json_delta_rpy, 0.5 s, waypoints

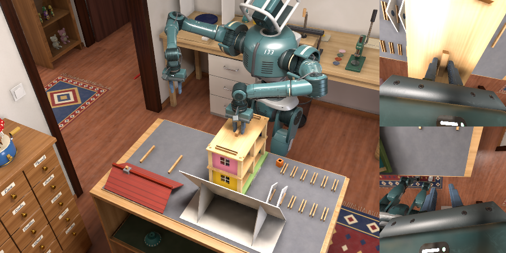R 448 -259 286, 0 0 -100, 49 -87 0, 30. L 471 166 274, 0 0 -100, 26 -97 0, 26. Base. Camera 1503 971 1419, -51 -56 -65, -70 71 -6

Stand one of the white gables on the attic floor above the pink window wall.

{"right": {"position": {"x": 0.0, "y": 0.0, "z": -0.1}}, "left": {"position": {"x": -0.2, "y": 2.2, "z": 21.2}, "rotation": {"roll": 0.1, "pitch": 0.1, "yaw": 0.0}}}
